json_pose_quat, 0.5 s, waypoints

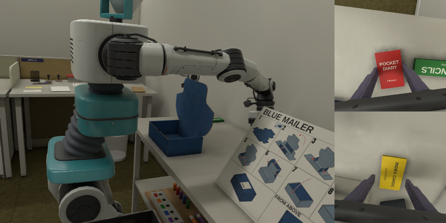R 627 -186 58, 1 -25 -97, 100 3 0, 89. L 567 348 16, 0 0 -100, 97 26 0, 70. Base. Camera -107 -871 447, 39 88 -27, 92 -38 8
{"right": {"position": [0.627, -0.186, 0.058], "rotation": [0.091, 0.690, 0.712, -0.088], "gripper": 0.089}, "left": {"position": [0.567, 0.348, 0.016], "rotation": [0.000, 0.608, 0.794, -0.001], "gripper": 0.070}, "base": [0.000, 0.000, 0.000]}

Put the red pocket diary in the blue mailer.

{"right": {"position": [0.627, -0.186, 0.059]}, "left": {"position": [0.498, 0.348, 0.079], "rotation": [0.001, 0.516, 0.857, 0.003], "gripper": 0.065}}
